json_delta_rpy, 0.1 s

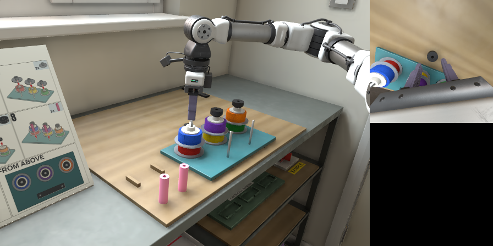R 697 43 70, 0 0 -100, 62 -79 -1, 48. Base. Camera 185 676 404, 59 -70 -41, -74 -67 7

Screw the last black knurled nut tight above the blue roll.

{"arm": {"position": {"x": 1.6, "y": 0.1, "z": -7.3}, "rotation": {"roll": 0.0, "pitch": 0.1, "yaw": 2.5}}}
